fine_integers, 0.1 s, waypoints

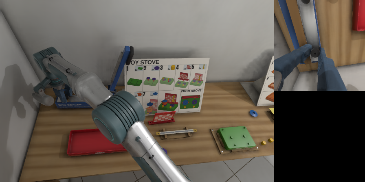R 760 92 81, 1 1 -100, -49 87 1, 24. Base. Camera 219 172 752, 43 -46 -78, -65 -76 9
76018,9190,8118,-7890,30303,147,2424,0,0,0

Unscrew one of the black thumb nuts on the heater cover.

75521,8300,8118,-20667,23621,6,1625,28,69,-1
